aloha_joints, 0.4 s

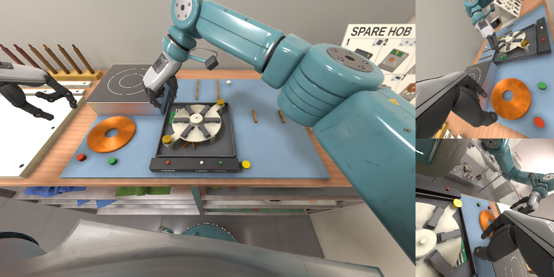R joints 103 -15 -80 45 118 -77 -76, 483 182 106, 14 13 -98, -65 76 0, 12, tips 15 28 125, 15 66 125, 7 44 74. L joints 147 104 -109 119 103 -82 -15, 383 422 140, 0 1 -100, -83 56 0, 25, tips 15 -19 125, 15 -74 125, 6 -44 74. Torso joints 238. Base. Camera 169 8 390, 57 8 -82, 13 -99 0
[2.568, 1.821, -1.909, 2.077, 1.801, -1.428, -0.265, 0.26, 0.015, -0.019, 0.125, 0.015, -0.074, 0.125, 0.006, -0.044, 0.074, 1.805, -0.261, -1.400, 0.786, 2.054, -1.342, -1.330, 0.13, 0.015, 0.028, 0.125, 0.015, 0.066, 0.125, 0.007, 0.044, 0.074, 0.238, 0.000, 0.000, 0.000]

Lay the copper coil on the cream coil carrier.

[2.568, 1.812, -1.911, 2.083, 1.800, -1.423, -0.252, 0.26, 0.015, -0.019, 0.124, 0.015, -0.074, 0.125, 0.006, -0.044, 0.074, 1.803, -0.249, -1.400, 0.797, 2.054, -1.342, -1.330, 0.13, 0.015, 0.027, 0.125, 0.015, 0.066, 0.125, 0.007, 0.044, 0.074, 0.238, -0.014, 0.058, 0.133]
